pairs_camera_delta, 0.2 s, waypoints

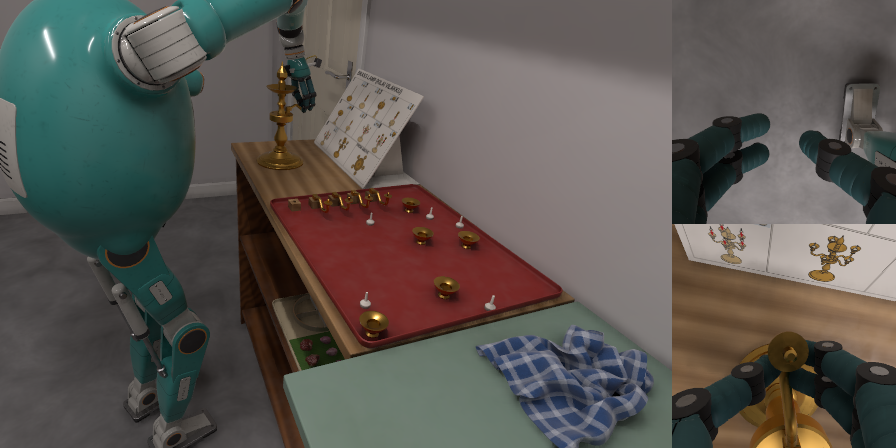R -98 -369 1344, 15 85 50, 58 33 -74, 3, tips 0 -10 145, 12 10 146, -12 10 146. L -673 120 1527, -8 87 48, 70 39 -60, 20, tips 0 19 146, 12 -18 147, -12 -18 147. Base. Camera 1314, 8 -88 -48

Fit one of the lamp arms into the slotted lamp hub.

R: position x=+0 y=+4 z=+2 rotation rx=+0.1 ry=+0.0 rz=+0.0 grip=-3 thumb thumb_x=+0 thumb_y=+16 thumb_z=-8 index index_x=+0 index_y=-11 index_z=-5 middle middle_x=+0 middle_y=-12 middle_z=-5 | L: grip=+1 thumb thumb_x=+0 thumb_y=+0 thumb_z=+0 index index_x=+0 index_y=+0 index_z=+0 middle middle_x=+0 middle_y=+0 middle_z=+0 | base forward=+0 left=+0 turn_left=+0.0
